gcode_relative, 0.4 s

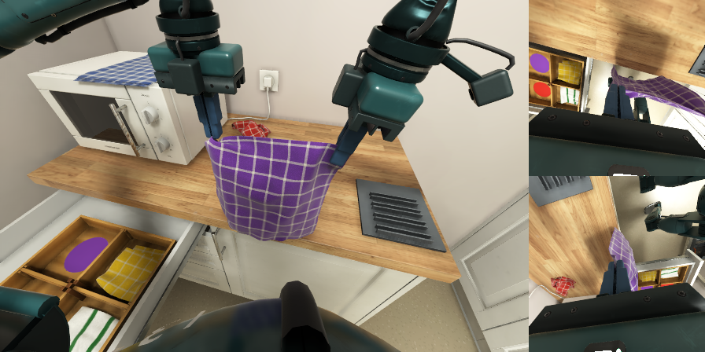R 366 -66 409, 9 17 -98, -99 12 -7, 2. L 396 139 420, 6 0 -100, -9 -100 -1, 2. Base. Head 8 42. Camera 112 12 583, 73 10 -67, 14 -99 0

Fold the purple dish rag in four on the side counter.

T1 G91 G1 X60.2 Y-7.3 Z10.9 A-1.4 B-4.5 C0.3 S0.0
T2 G91 G1 X59.9 Y-6.8 Z7.1 A-0.4 B-4.9 C0.0 S0.0
